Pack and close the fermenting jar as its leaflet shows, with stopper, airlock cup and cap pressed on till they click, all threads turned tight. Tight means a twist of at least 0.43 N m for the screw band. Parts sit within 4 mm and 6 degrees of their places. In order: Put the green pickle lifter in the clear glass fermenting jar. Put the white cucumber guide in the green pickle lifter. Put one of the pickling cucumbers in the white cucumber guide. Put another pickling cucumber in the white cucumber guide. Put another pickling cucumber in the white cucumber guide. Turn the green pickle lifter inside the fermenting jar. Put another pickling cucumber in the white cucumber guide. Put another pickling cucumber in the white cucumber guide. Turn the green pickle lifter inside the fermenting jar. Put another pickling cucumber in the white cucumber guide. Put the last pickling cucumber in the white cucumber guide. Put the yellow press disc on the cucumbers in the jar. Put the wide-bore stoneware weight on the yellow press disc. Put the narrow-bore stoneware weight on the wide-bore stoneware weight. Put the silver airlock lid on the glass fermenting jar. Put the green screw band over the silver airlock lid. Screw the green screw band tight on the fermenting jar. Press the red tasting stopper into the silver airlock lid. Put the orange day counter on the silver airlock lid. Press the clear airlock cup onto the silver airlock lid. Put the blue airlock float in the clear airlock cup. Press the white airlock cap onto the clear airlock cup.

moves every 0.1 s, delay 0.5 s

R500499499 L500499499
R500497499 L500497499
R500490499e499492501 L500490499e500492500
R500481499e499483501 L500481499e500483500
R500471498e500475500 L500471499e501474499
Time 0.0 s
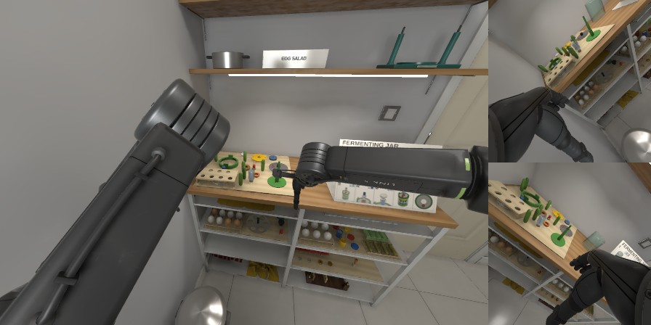C530 R542589350500600500526500597080t513490603i518589604m503590605r489590602l476588586e592530277 L437610343500600500474500403081t513510603i518411604m503410605r489410602l476412586e480518303 E515530

R500466498e500471500 L500466498e501470498
R500466498e500471500 L500466498e501469498
R500469499e499471501 L500469498e500471500
R500472499e499472501 L500472499e500473502
R500478499e499475502 L500478499e499477505
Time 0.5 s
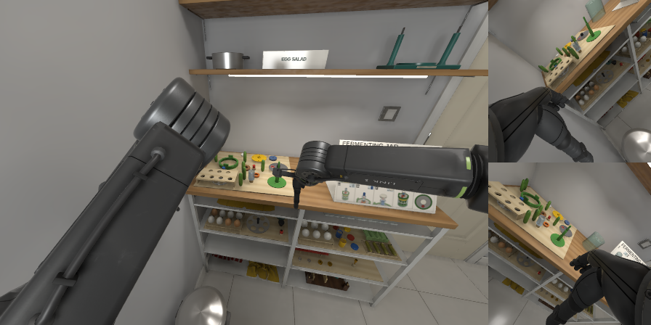C530 R542588350500600500526500597080t513490603i518589604m503590605r489590602l476588586e592530277 L437609343500600500474500403081t513510603i518411604m503410605r489410602l476412586e481518303 E515530

hold
hold
L500498499
hold
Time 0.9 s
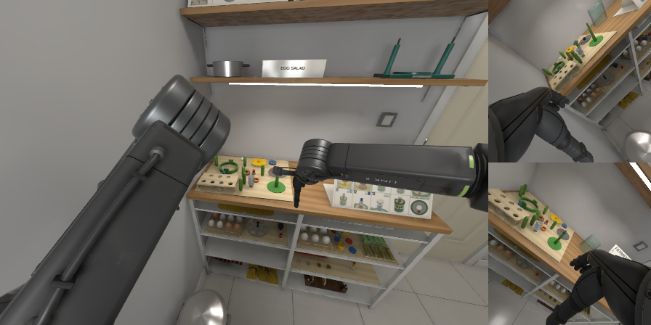C530 R542587350500600500526500597080t513490603i518589604m503590605r489590602l476588586e592529277 L437608343500600500474500403081t513510603i518411604m503410605r489410602l476412586e481516302 E515530

hold
R497499487
R493499475
R489499459e505485488
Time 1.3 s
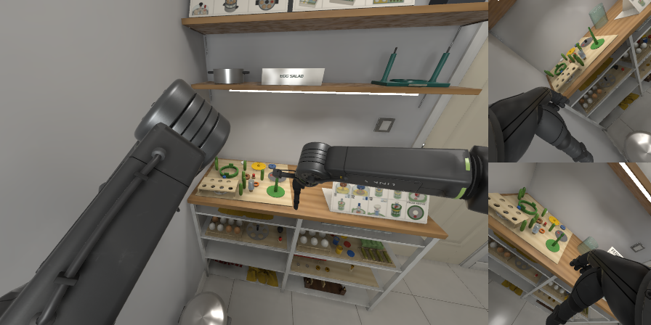C530 R542589350500600500526500597080t513490603i518589604m503590605r489590602l476588586e592530277 L437610343500600500474500403081t513510603i518411604m503410605r489410602l476412586e481519303 E515530

R486498447e503477484
R484499439e501473482
R483499435e496468481
R483499435e493468481
R483500437e487465481
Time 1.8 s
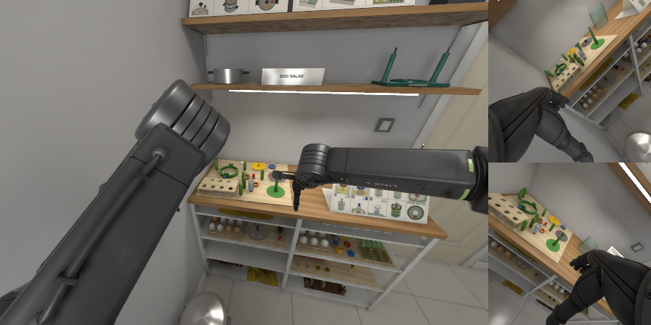C530 R540589346500600500526500597080t513490603i518589604m503590605r489590602l476588586e593529275 L437610343500600500474500403081t513510603i518411604m503410605r489410602l476412586e481518303 E515530

R486500445e487471484
R489500456e489478488
R493500471
hold
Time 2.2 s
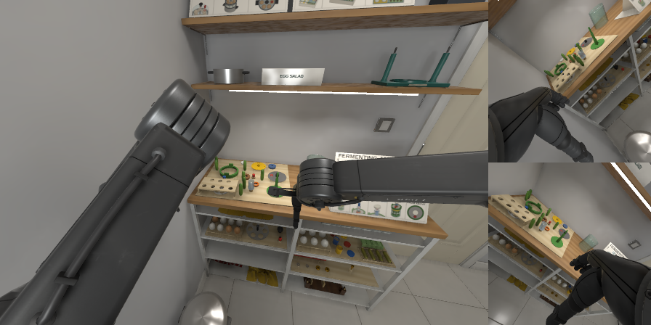C530 R536588329500600501526499597080t513490603i518589604m503590605r489590602l476588586e593519270 L437610343500600500474500403081t513510603i518411604m503410605r489410602l476412586e481518303 E515530

hold
hold
R500499498
hold
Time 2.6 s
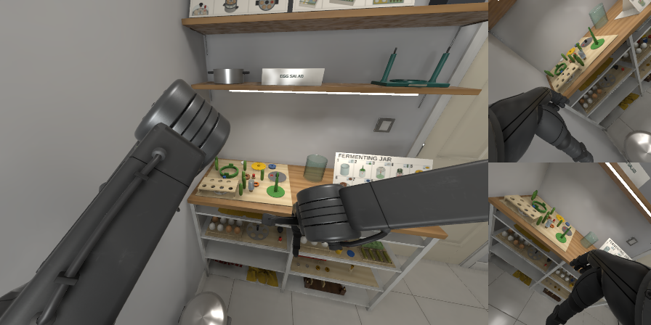C530 R531588313500600501526499597080t513490603i518589604m503590605r489590602l476588586e590512266 L437610343500600500474500403081t513510603i518411604m503410605r489410602l476412586e481519303 E515530

hold
hold
R500499498
hold
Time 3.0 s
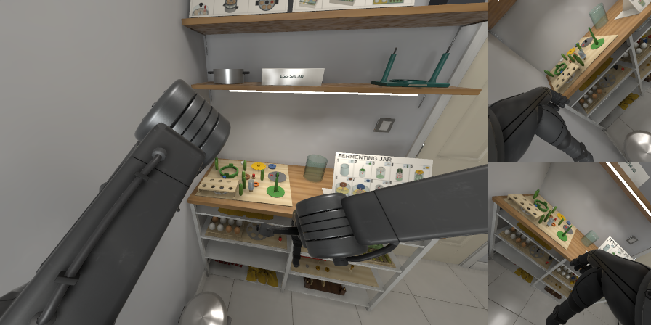C530 R531589310500600500526500597080t513490603i518589604m503590605r489590602l476588586e589511265 L437610343500600500474500403081t513510603i518411604m503410605r489410602l476412586e481519303 E515530

hold
R500499498
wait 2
B502498499
B509492496
B519484492
B529476487
B537469483
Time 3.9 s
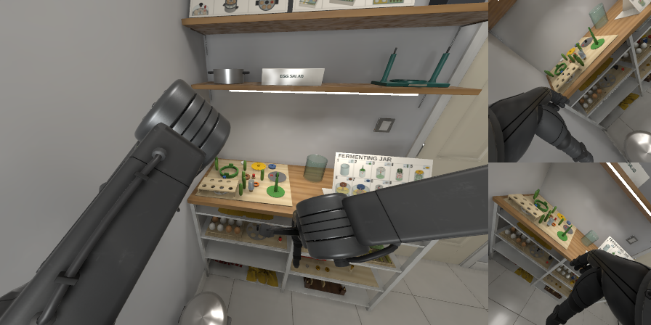C530 R531588310500600500526500597080t513490603i518589604m503590605r489590602l476588586e590511265 L437610343500600500474500403081t513510603i518411604m503410605r489410602l476412586e481519303 E515530

B543462480
B548458478
B550456477
B550457477
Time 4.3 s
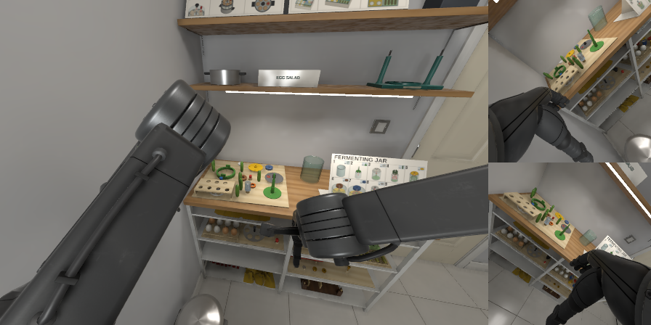C530 R532588311500600500526500597080t513490603i518589604m503590605r489590602l476588586e592511266 L438610344501600500474500403081t513510603i518411604m503410605r489410602l476412586e483519305 E515530

B548458478
B544462480
B537468483
B529475487
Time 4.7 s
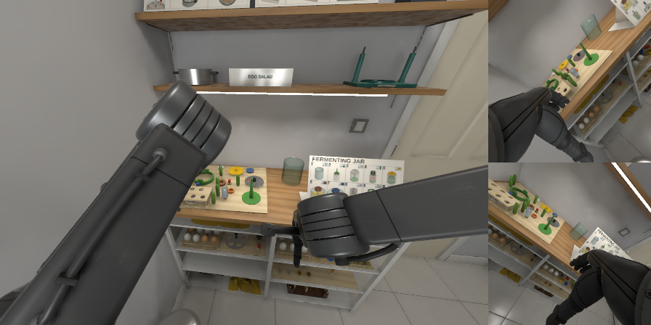C530 R531588310500600500526500597080t513490603i518589604m503590605r489590602l476588586e590511265 L437610343500600500474500403081t513510603i518411604m503410605r489410602l476412586e481519303 E515530

B520483491
R495498497 B510492495
B506499498
B510502497
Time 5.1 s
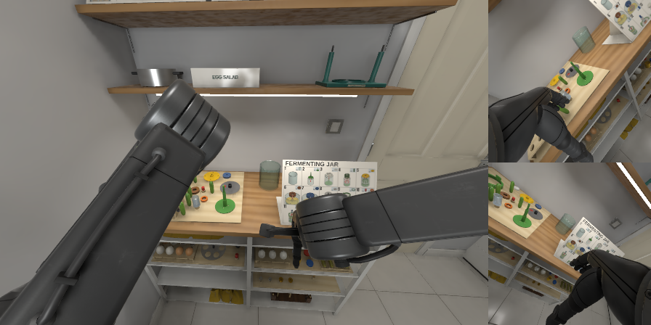C530 R531589309500600500526500597080t513490603i518589604m503590605r489590602l476588586e586511263 L436610343500600500474500403081t513510603i518411604m503410605r489410602l476412586e477518301 E515530

B519503494
B529504491
B537504488
B544505486
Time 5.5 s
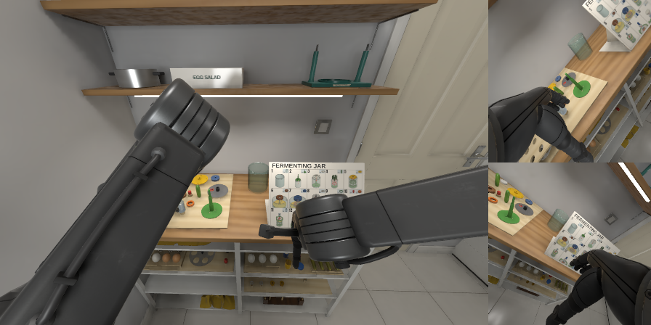C530 R530588309500600500526500597080t513490603i518589604m503590605r489590602l476588586e588511264 L436610343500600500474500403081t513510603i518411604m503410605r489410602l476412586e479518302 E515530

B549505484
B553506483
B555506482
B556507482
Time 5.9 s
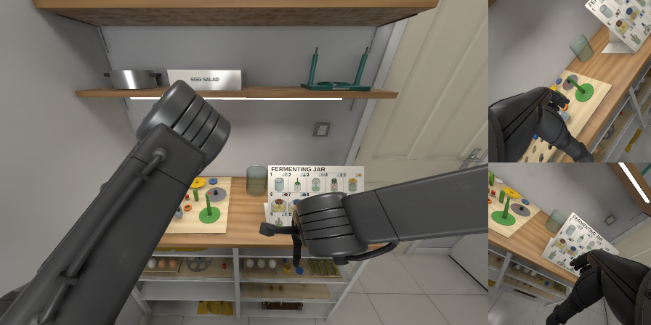C530 R531588311500600500526500597080t513490603i518589604m503590605r489590602l476588586e590511265 L437610344500600500474500403081t513510603i518411604m503410605r489410602l476412586e481519303 E515530

B556507483
B553506483
B549505484
B543505486
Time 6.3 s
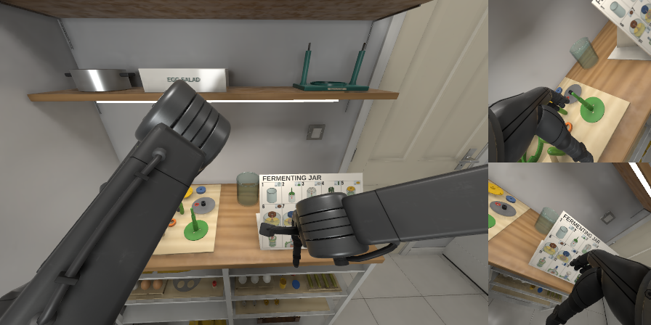C530 R531588310500600500526500597080t513490603i518589604m503590605r489590602l476588586e589511263 L437610344500600500474500403081t513510603i518411604m503410605r489410602l476412586e480519301 E515530

B537505489
B529503491
B520502494
B510501496
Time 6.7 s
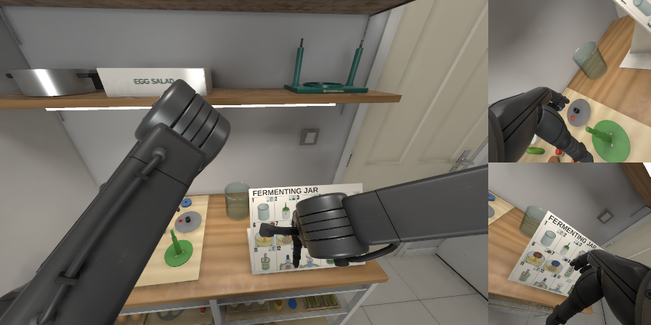C530 R531588310500600500526500597080t513490603i518589604m503590605r489590602l476588586e589511262 L437610343500600500474500403081t513510603i518411604m503410605r489410602l476412586e480518300 E515530

hold
hold
hold
hold
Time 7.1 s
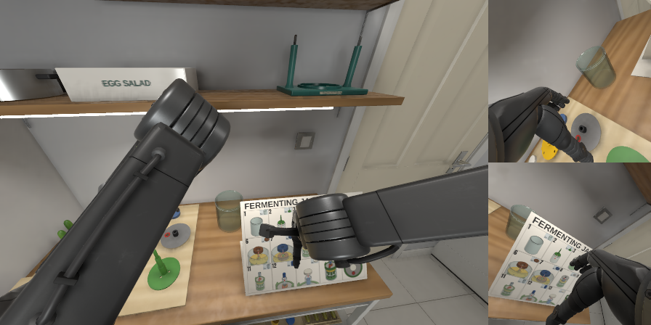C530 R531588309500600500526500597080t513490603i518589604m503590605r489590602l476588586e589511263 L437610343500600500474500403081t513510603i518411604m503410605r489410602l476412586e481518302 E515530

hold
hold
hold
hold
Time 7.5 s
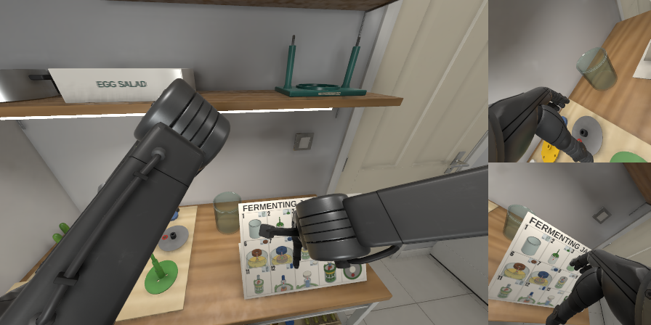C530 R531588310500600500526500597080t513490603i518589604m503590605r489590602l476588586e590511265 L437610343500600500474500403081t513510603i518411604m503410605r489410602l476412586e481518304 E515530

E503502
E521512
E551529
E580545
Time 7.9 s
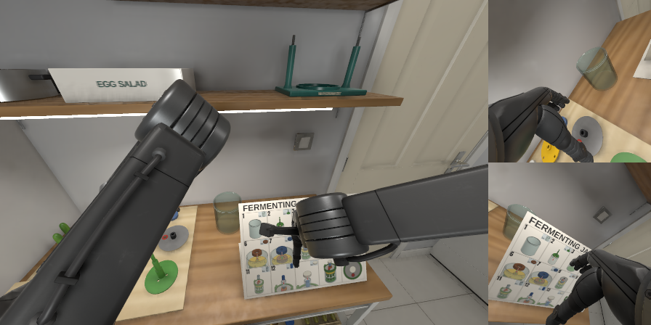C530 R531588310500600500526500597080t513490603i518589604m503590605r489590602l476588586e589511265 L437610343500600500474500403081t513510603i518411604m503410605r489410602l476412586e481519303 E515530

E593553
E584548
E555532
hold
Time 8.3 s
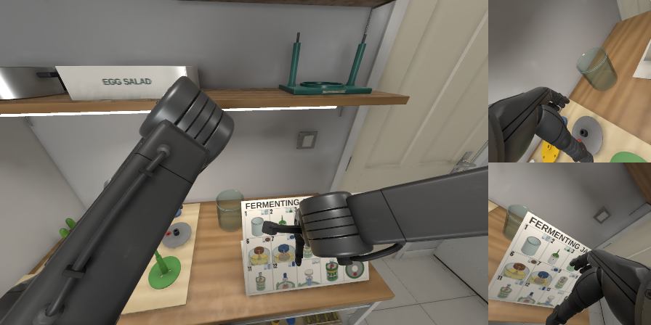C532 R534588309500600500530500596080t513490603i518589604m503590605r489590602l476588586e591510262 L441609346500600500471500404081t513510603i518411604m503410605r489410602l476412586e483518304 E518531

hold
hold
hold
hold
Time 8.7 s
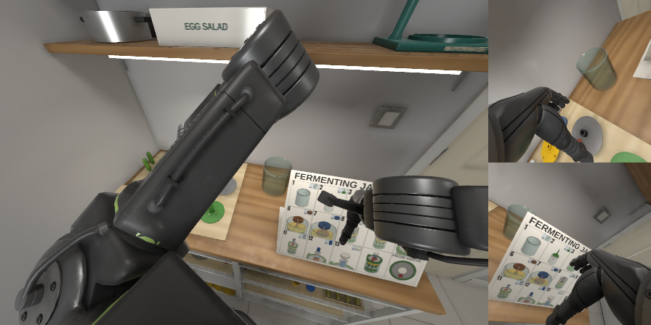C543 R560584294500600500561500579080t513490603i518589604m503590605r489590602l476588586e597506230 L486605361500600500439500421081t513510603i518411604m503410605r489410602l476412586e511514307 E538543

hold
L499500499
L493503502499501503500
L479509508498503511500
L456517518495506523500
L428522528493509538500
L398520540491513554500
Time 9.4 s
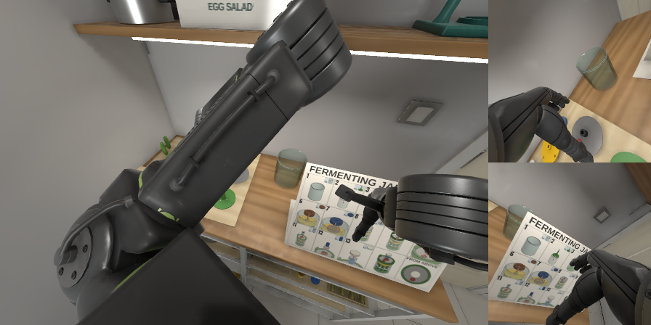C545 R564583291500600500566500575080t513490603i518589604m503590605r489590602l476588586e597506224 L494604362500600500434500424081t513510603i518411604m503410605r489410602l476412586e516513307 E541545

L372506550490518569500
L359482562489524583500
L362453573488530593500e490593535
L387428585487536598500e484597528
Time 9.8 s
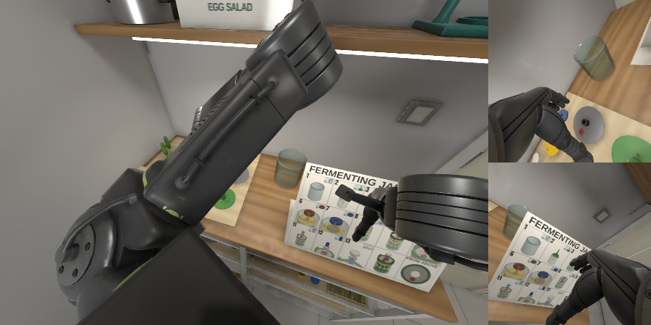C545 R564583291500600500566500575080t513490603i518589604m503590605r489590602l476588586e597506225 L486608365487599497432489427081t513510603i518411604m503410605r489410602l476412586e515516310 E541545

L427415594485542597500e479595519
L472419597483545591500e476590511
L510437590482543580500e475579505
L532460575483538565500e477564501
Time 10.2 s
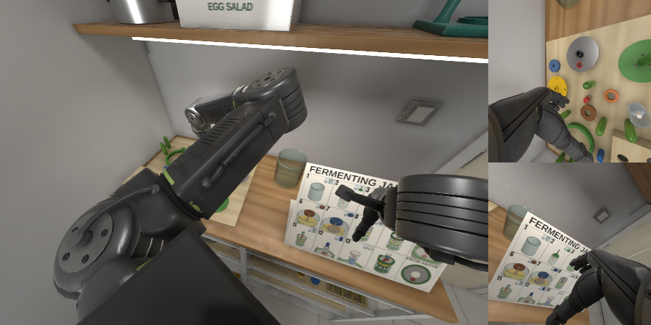C545 R564583291500600500566500575080t513490603i518589604m503590605r489590602l476588586e597505224 L446609380426567495447437443081t513510603i518411604m503410605r489410602l476412586e515534321 E541545

L536480554486529547500e482547498
L527492532491519529500
hold
L506499505498505507500
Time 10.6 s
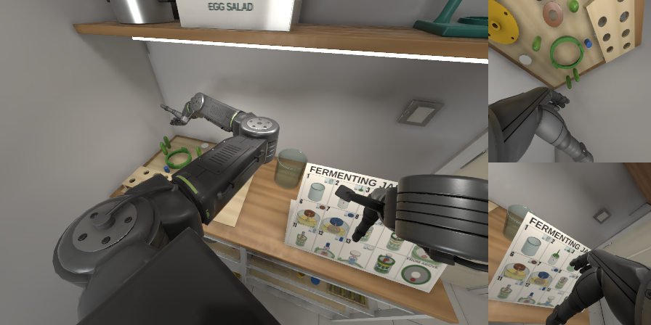C545 R564583290500600500566500575080t513490603i518589604m503590605r489590602l476588586e597505224 L421582408407478529512406467081t513510603i518411604m503410605r490410602l476412586e509561330 E541545

hold
hold
hold
hold
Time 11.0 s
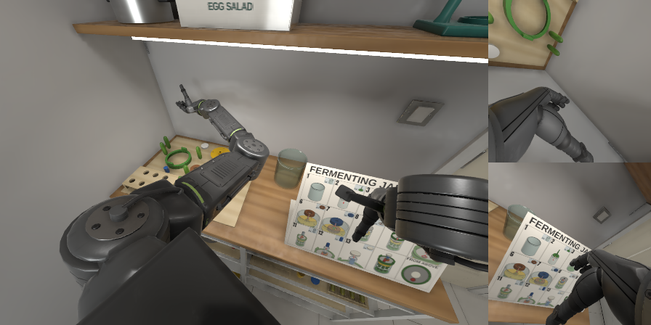C545 R564583290500600500566500575080t513490603i518589604m503590605r489590602l476588586e597505224 L431574426439446558547416472081t513510603i518411604m503410605r489410602l476412586e503577330 E541545

hold
L500498497
L500497496
hold
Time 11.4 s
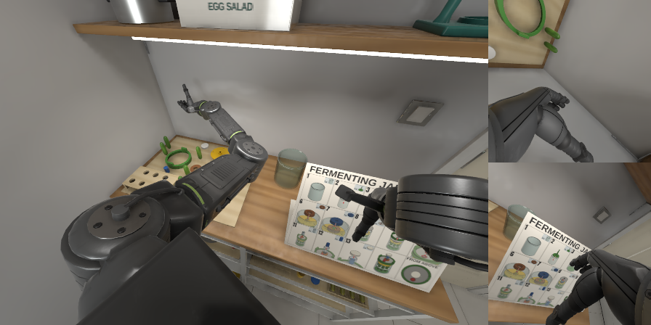C545 R564583290500600500566500575080t513490603i518589604m503590605r489590602l476588586e597505224 L432574428443444560550418471081t513510603i518411604m503410605r489410602l476412586e502579329 E541545

hold
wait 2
L499499498
L496500497499500503500
L488502496496500507500
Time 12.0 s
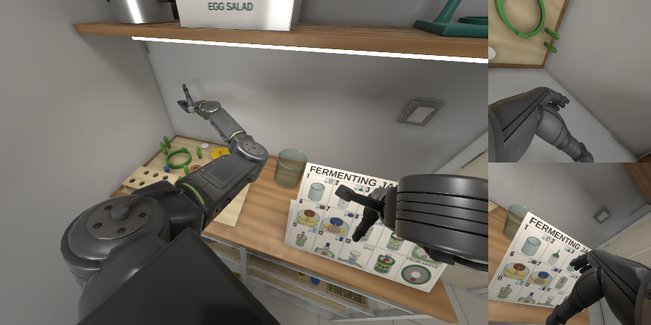C545 R564583290500600500566500575080t513490603i518589604m503590605r489590602l476588586e597505224 L432574427443444560549418471081t513510603i518411604m503410605r489410602l476412586e503579329 E541545

L478504494492501513500e487519499
L467505492488501520500e479528499
L458505489485502528500e470538497
L452501486481503537500e461546494
L450495483478503545500e452552489
L452487481475504554500e442555484
